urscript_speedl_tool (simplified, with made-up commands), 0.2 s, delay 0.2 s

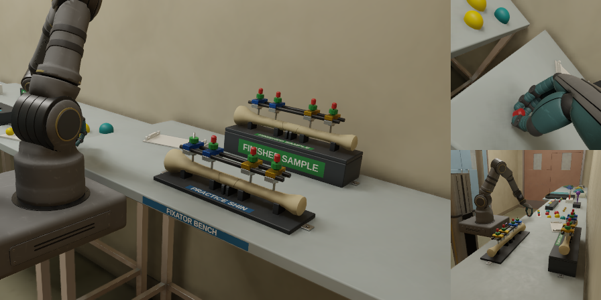R -407 400 1215, 0 100 0, 61 0 79, 5, tips 13 30 104, 20 47 105, 6 46 105. Base. Camera 423, 2 31 95, 100 -7 0

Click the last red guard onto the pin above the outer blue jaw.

speedl(in_tool([-0.185, 0.090, -0.084, 0.00, 0.00, -0.19]), a=5)
rq_move(255)
set_thumb([0.000, 0.000, 0.000])
set_index([0.000, 0.000, 0.000])
set_middle([0.000, 0.000, 0.000])
set_base([0.000, 0.000, 0.00])
